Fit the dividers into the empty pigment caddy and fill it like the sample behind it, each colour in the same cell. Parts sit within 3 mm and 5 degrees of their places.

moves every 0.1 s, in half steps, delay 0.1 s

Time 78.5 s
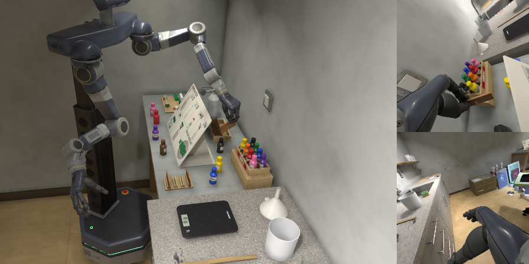C532 R420729483573564476468500405096t515488623i521606624m504606625r487607622l472604602e416714592 L554710617517598497432514572000t515462625i524449626m506445625r490457557l479459552e505628705

L502526597504516507500
L497528597503518510500
L492532600502518512500
L490534600499520512500
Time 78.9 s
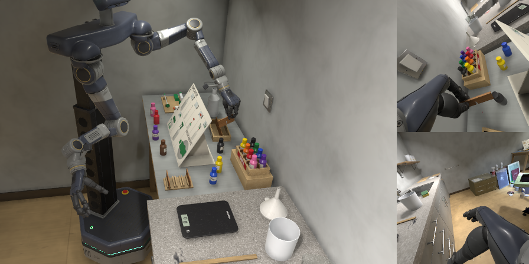C532 R420729483573564476468500405096t515488623i521606624m504606625r487607622l472604602e416714592 L555716638510599498441508581000t515462625i524449626m506445625r490457557l479459552e500629720

L488536600499520512500e453592573
L488536600499520512500e454576554
L487538598499520512500e459568538
L488540595499520512500e464560526
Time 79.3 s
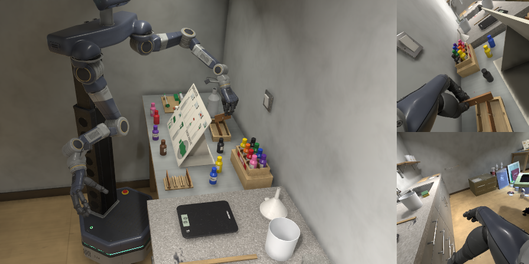C532 R420729483573564475468500405096t515488623i521606624m504606625r487607622l472604602e416714592 L553724660501600497452503588000t515462625i524449626m506445625r490457557l479459552e490648737

L488542592499520512500e475546513
L490540578500516509500
L492536557501510506500
L495530530500506504500
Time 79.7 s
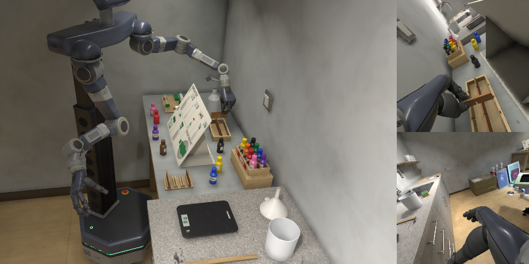C532 R420729483573564475468500405096t515488623i521606624m504606625r487607622l472604602e416713592 L550733680492600496465501593000t515462625i524449626m506445625r490457557l479459552e483659742

L497526511
L497518499
L497510499
L497502499502500499500
